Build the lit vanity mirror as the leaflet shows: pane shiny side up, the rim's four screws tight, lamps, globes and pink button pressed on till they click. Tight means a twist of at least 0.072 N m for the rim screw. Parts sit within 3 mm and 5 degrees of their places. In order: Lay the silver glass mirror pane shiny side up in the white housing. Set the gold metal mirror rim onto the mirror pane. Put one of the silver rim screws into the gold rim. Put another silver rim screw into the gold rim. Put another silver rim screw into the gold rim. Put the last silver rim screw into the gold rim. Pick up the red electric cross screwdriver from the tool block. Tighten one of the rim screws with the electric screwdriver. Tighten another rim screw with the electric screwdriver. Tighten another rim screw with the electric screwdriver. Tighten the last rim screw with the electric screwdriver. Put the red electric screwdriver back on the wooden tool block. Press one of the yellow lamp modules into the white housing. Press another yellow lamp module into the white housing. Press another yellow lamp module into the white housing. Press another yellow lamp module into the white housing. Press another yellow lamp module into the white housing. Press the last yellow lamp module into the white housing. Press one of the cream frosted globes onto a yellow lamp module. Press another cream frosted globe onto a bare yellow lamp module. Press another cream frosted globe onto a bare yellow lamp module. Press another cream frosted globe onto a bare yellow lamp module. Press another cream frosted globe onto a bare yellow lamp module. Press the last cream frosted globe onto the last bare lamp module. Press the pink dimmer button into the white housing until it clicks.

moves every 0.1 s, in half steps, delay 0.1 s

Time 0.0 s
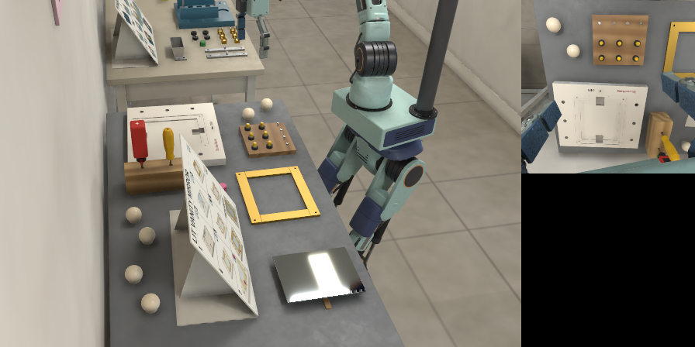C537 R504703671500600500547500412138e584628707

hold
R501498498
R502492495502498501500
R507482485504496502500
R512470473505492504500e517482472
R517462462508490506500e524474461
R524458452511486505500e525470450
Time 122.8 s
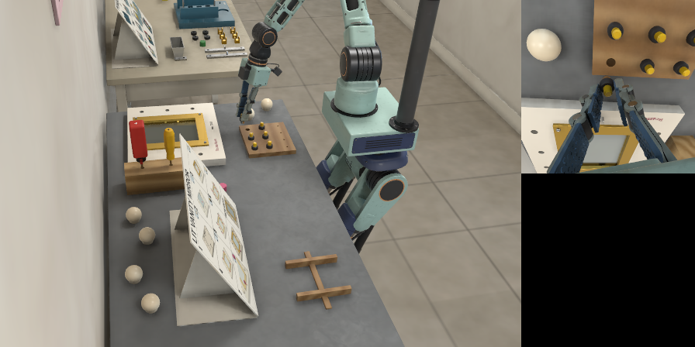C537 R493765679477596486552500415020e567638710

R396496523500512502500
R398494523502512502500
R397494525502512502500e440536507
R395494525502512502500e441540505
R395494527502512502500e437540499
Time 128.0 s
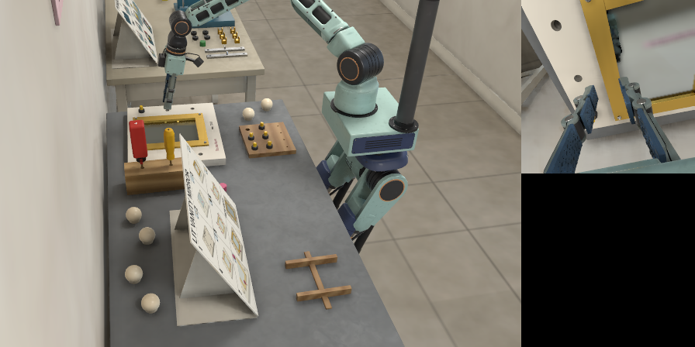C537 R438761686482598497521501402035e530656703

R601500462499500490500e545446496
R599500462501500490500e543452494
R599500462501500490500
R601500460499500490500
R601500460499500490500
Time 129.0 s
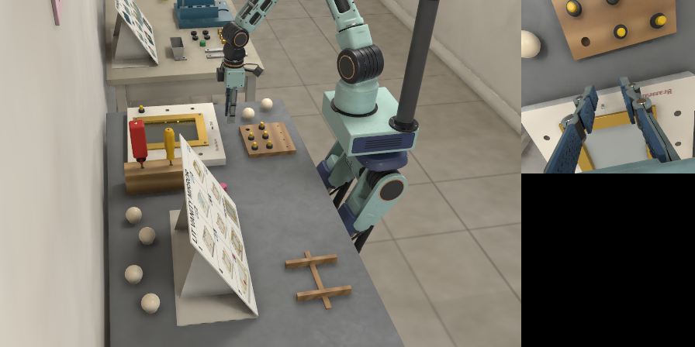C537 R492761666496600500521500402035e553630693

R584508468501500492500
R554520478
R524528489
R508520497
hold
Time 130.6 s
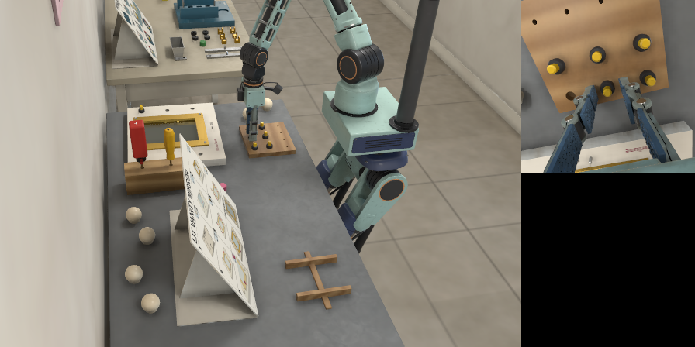C537 R506775662500600500521500402035e546633690

Re496502499
hold
R500500500500500498464
hold
hold
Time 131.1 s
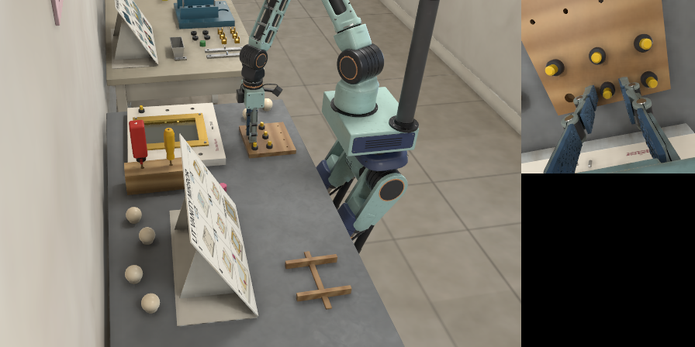C537 R506776662501600500521500402030e545633691

R500500500
hold
hold
hold
hold
R500484500
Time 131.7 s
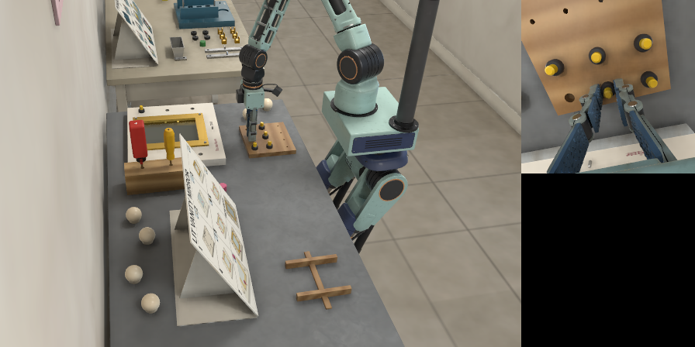C537 R506776662501600500521500402020e545633691

R498468500
R494454497
R481448491
R451464479
R420486466
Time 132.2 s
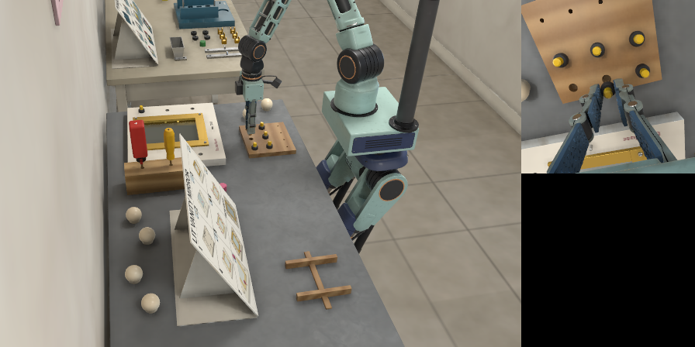C537 R503766660500600501521501402020e551629689

R403496459
R403496459e436542499
R403494460e438544497
R403496461
R405496460
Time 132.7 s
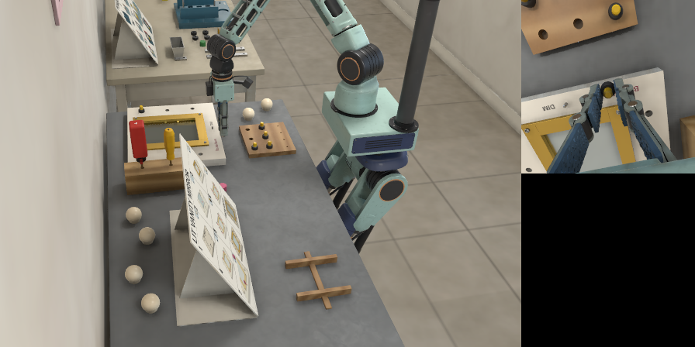C537 R477764649502600500521500402020e532641687

R405496460
R405496460499500504500
R405496462e443550474
R405496460
R405496460
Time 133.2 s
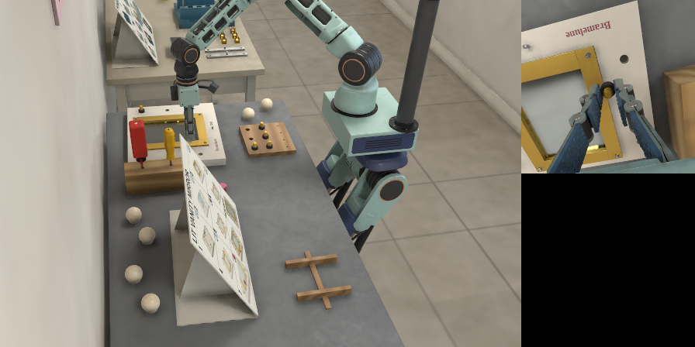C537 R451763638501600500521500402020e515655679

R403496459
R405496462
R408498462
R418504466e457574437
R447518478
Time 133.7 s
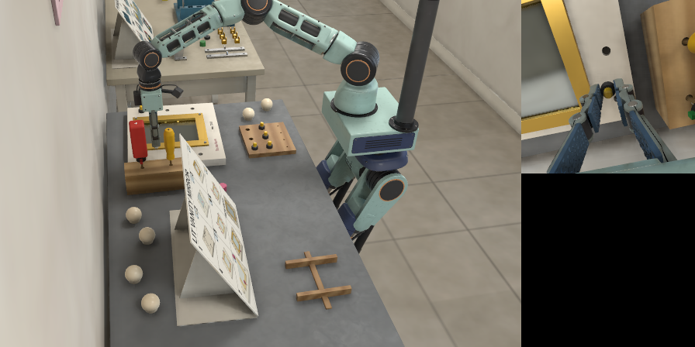C537 R426762627501600500521500402020e501674662

R475526492
R490518499
R498506500
hold
hold
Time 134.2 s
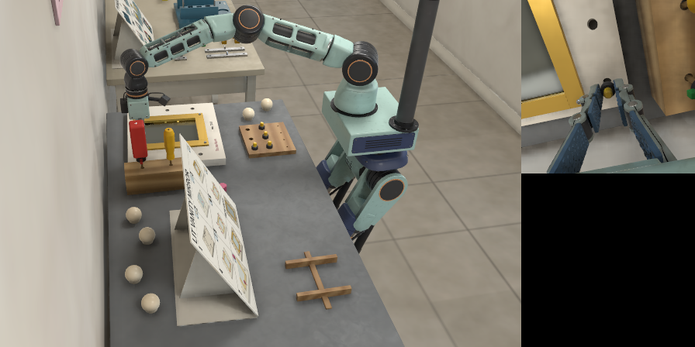C537 R421766625500600500521500402020e500678659

hold
hold
R500516500
R500530500
R500534500
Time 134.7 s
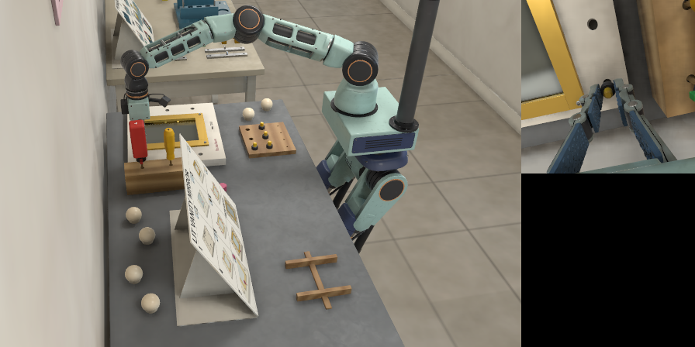C537 R421769625500600500521500402020e499679659

R500528500
R500526500
R500528500
R500526500
hold
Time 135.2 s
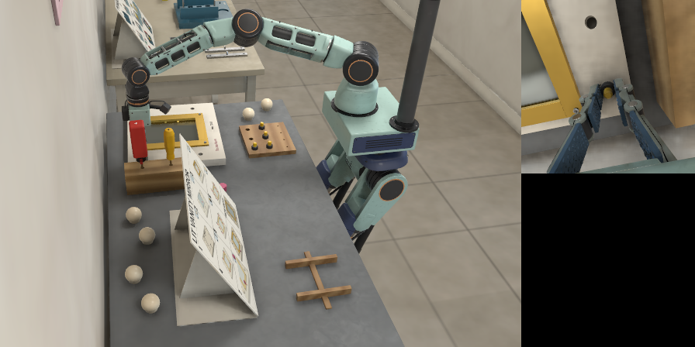C537 R421773625500600500521500402020e499681659

R500508498
R500500498
R500496498
hold
hold
R500500500498500500514
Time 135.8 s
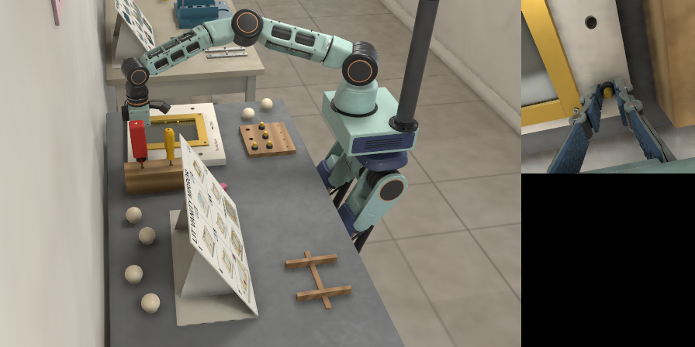C537 R421773625500600500521500402020e499681659

R500502500
hold
R500502500
hold
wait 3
R500484500
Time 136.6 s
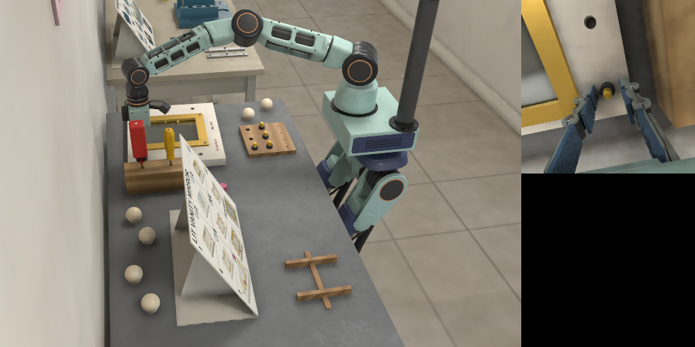C537 R421774625500600499521499402034e499681659

R500466500
R502452500
R510450501
R541464510e523448538
R576482519e537430562
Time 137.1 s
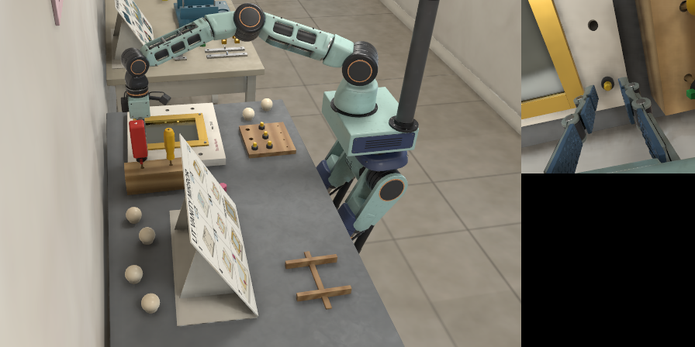C537 R422763625500600500521500402034e502672662

R596492524e549422566
R602496523e552426558
R604500523500500498500e554432548
R603500525e555438540
R603498525e558442535
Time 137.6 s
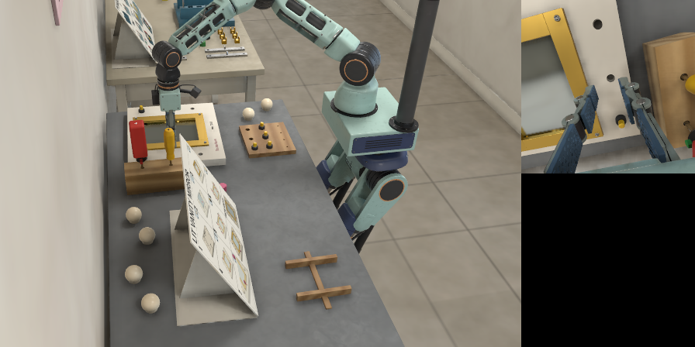C537 R448762632499600500521500402034e517652677

R603498525e558446529
R603500525e559448523
R602500523e560450517
R602500523e561452511
R602498523e564454507
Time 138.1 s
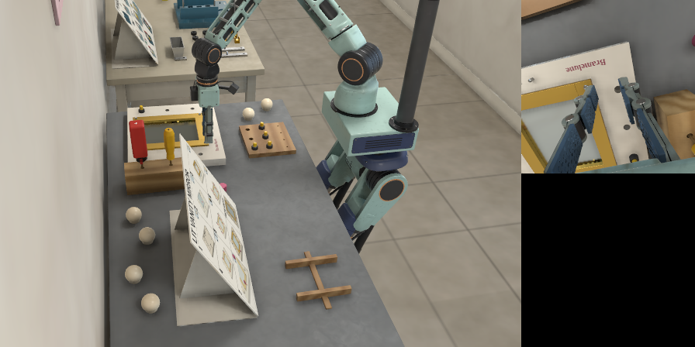C537 R476762639499600500521500402034e534637683

R604498523e566456504
R599500525e565460499
R597504524e564464493
R586506521e554472492
R555518512
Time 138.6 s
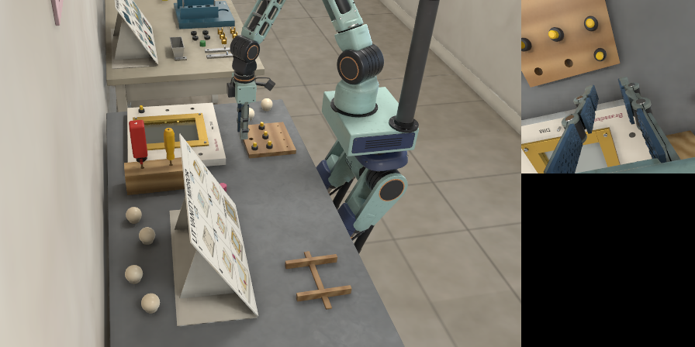C537 R503762646499600500521500402034e552626682

R527526506
R508520501
hold
R500500500
hold
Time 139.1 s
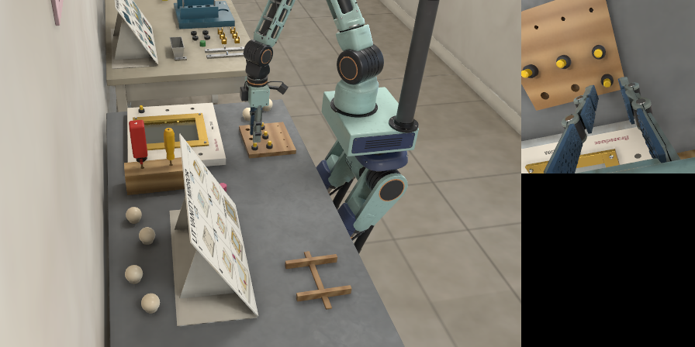C537 R509766647500600500521499402034e551626681

hold
R500516500
R500530502
R500536502
R500534500
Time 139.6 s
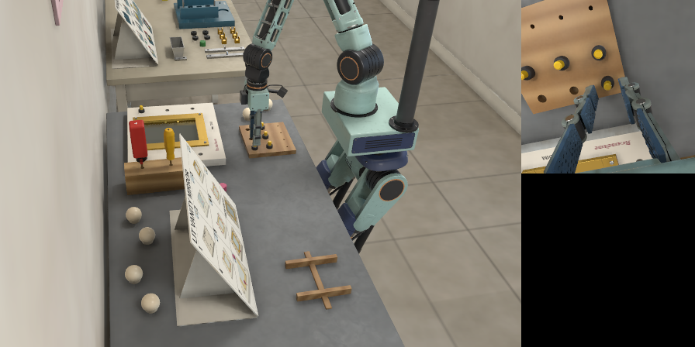C537 R509771647501600499521499402034e546629682

R500528500502498500500
R500522500
R500512500
hold
hold
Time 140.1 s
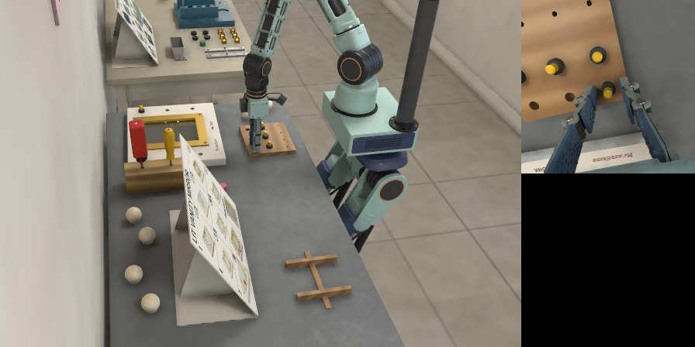C537 R509776647501600500522500402034e541631680

R500500500500500500465
hold
hold
hold
hold
hold
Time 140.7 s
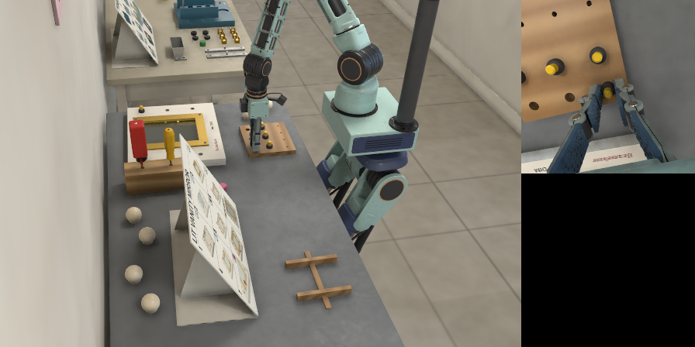C537 R509776647501600500522500402021e541631680

hold
hold
R500484500
R498466502e531486509
R489456506e538486516
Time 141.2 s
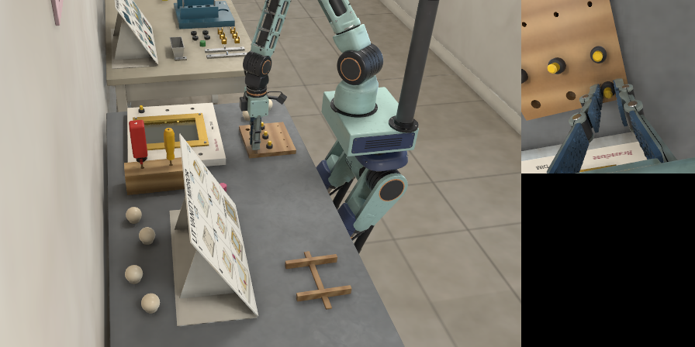C537 R509772647500600500522500402020e544629681

R475456517
R450470535
R426488552
R412496562
R412496562e473538545
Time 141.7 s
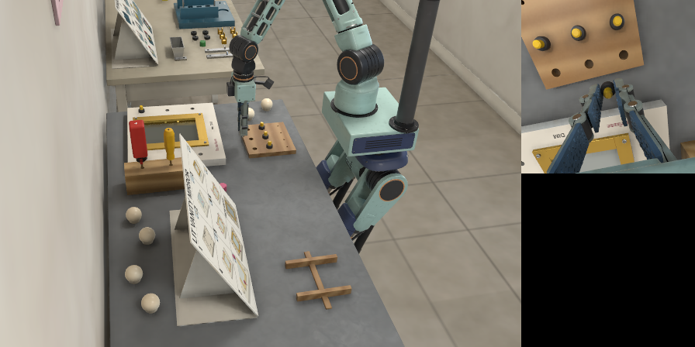C537 R493766657501600500522499402020e546633690

R412496562e474540541
R412496560
R415496558
R412494560
R412494560
